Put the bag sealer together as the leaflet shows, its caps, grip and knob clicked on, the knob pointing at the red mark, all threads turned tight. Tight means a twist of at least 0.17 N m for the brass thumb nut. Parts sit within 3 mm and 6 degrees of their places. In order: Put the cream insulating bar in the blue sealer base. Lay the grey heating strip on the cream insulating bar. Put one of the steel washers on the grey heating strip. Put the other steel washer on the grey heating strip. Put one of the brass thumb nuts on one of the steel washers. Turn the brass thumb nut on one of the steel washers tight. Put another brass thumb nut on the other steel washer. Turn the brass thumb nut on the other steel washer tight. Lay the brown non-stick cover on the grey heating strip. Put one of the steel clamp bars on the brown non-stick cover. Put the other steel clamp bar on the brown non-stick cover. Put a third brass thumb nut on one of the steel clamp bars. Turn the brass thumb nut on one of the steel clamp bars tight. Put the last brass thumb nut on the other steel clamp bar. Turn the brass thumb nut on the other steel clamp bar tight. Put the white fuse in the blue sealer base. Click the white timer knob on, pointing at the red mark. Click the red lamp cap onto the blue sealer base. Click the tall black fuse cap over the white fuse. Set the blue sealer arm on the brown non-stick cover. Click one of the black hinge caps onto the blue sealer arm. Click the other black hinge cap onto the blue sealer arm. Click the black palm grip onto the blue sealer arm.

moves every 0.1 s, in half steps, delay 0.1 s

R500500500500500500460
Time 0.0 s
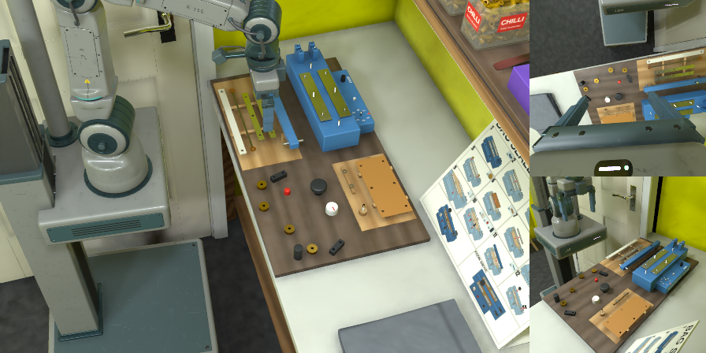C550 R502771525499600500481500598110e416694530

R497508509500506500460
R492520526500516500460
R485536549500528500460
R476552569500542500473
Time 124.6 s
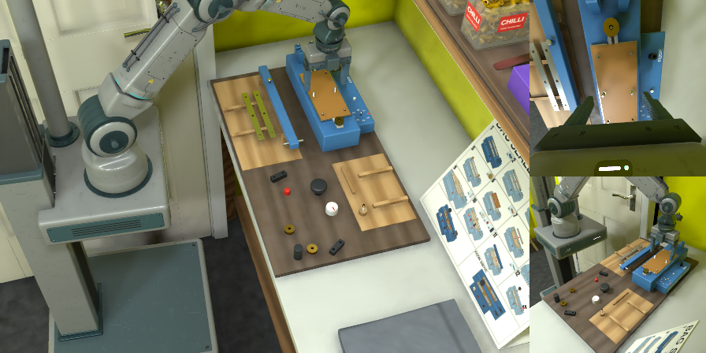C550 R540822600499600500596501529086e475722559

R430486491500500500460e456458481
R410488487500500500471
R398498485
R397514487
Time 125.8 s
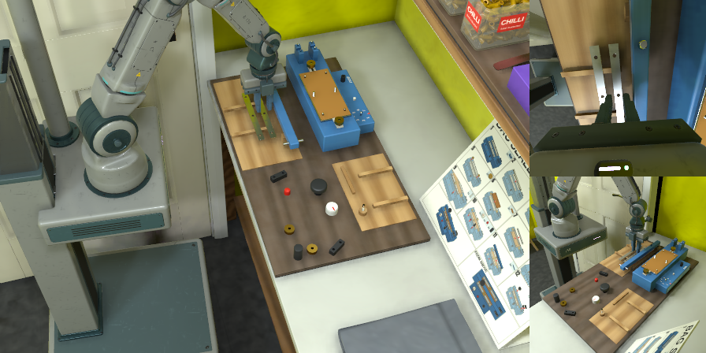C550 R500838594500600500596501528019e459710558

hold
hold
R500510500
R500518500
R500520500
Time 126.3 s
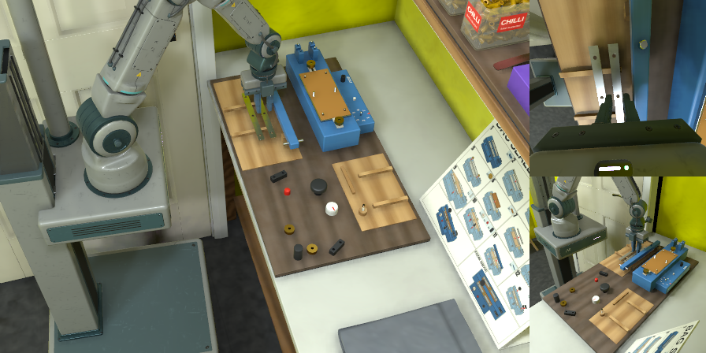C550 R500839594500600500596500528019e459711558

R500512500
R499506498
hold
hold
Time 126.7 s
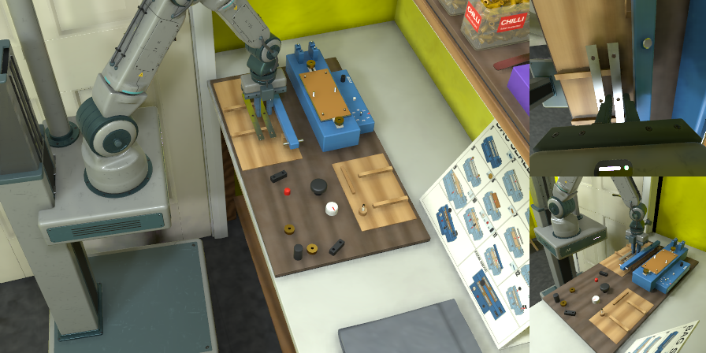C550 R500842594499600500596501528019e461712560

hold
R500500500500500500481
hold
hold
hold
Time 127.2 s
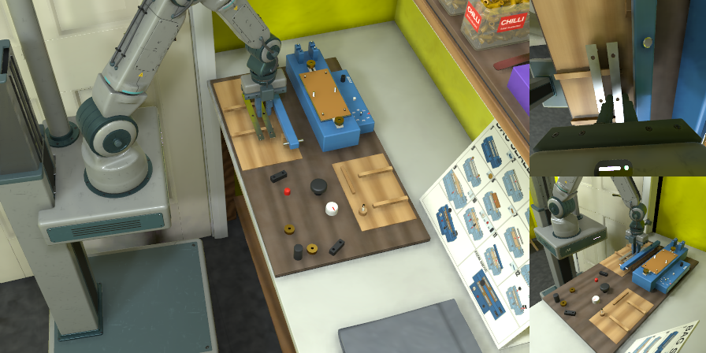C550 R500842594499600500596501528015e461712559

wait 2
R500482500
R503462501
R513436502
R528424503
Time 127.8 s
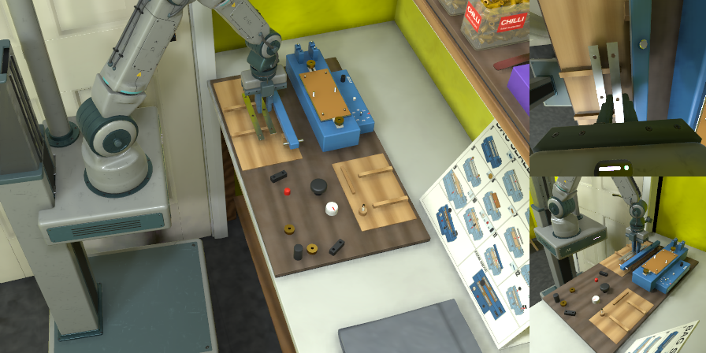C550 R501837594500600500596500528015e459711558

R554430505e500492475
R578446506e525508486
R593462507
R594472509500498500500
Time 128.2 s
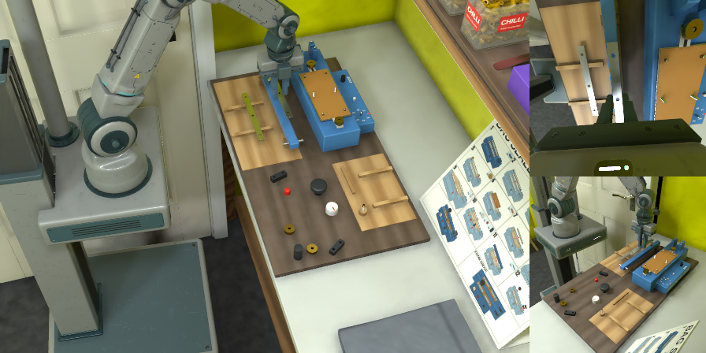C550 R513824595499600500596501528015e458709554

R590484511
R583496509
R556508505
R530514503
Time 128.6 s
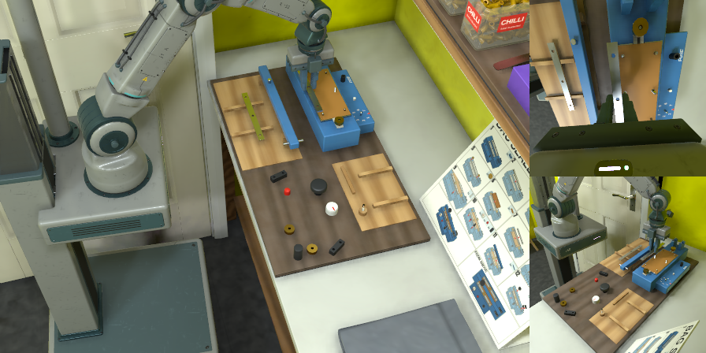C550 R531821598499600500596501529015e468715556

R509510501
R503504501
hold
hold
R500504500
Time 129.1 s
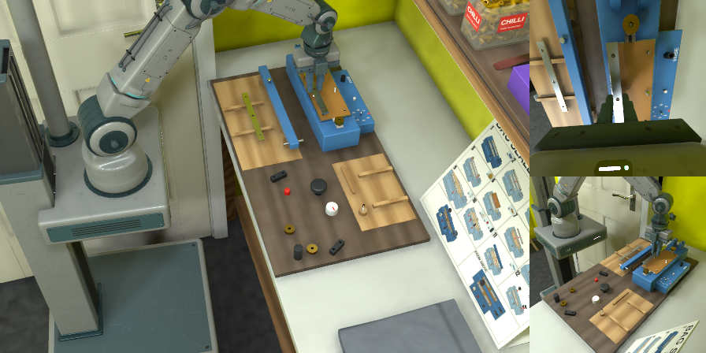C550 R533823598499600500596501529015e471718557

R500506500
R499506498
R499504498
R500504500
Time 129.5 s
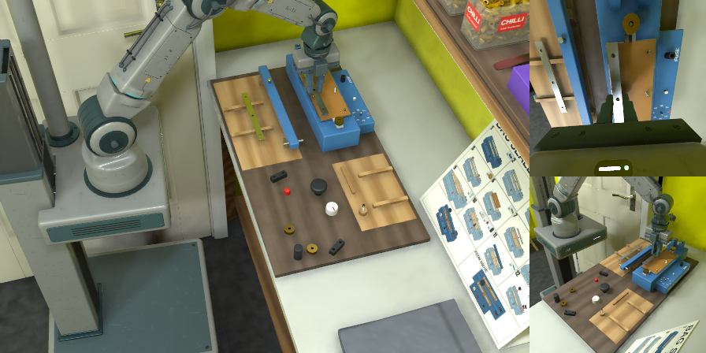C550 R533824598499600500596501529015e471718557

R500504500
R500506500
R500506500
R500506500
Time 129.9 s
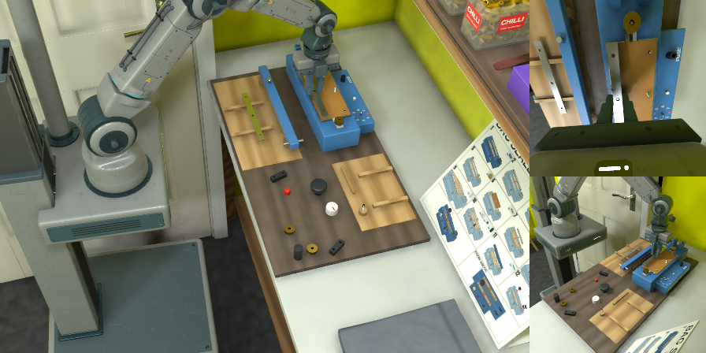C550 R533826598499600500596501529015e472719557

R500504500
R500504500
R500504500
R500504500
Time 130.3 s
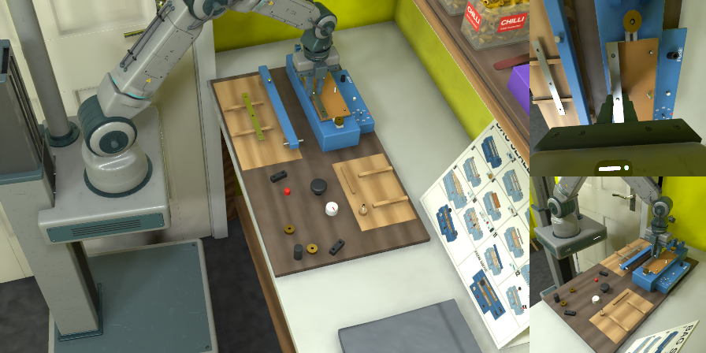C550 R533827598499600500596501529015e472719557

R500506500
R499506498
hold
hold
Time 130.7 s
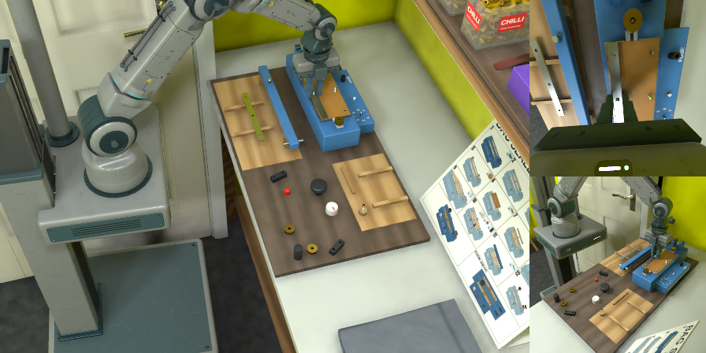C550 R533828598499600500596501529015e473720558

R500500500
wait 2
R500500500500502500510
R500500500500502500506
R500500500500500500500
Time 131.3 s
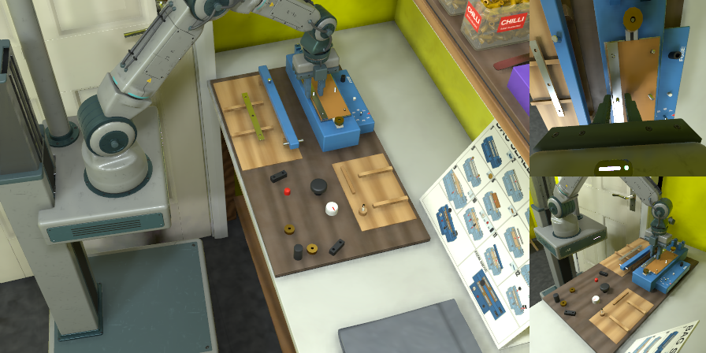C550 R533828598499600500596501528025e473720558

hold
hold
hold
R498480501
R491464499
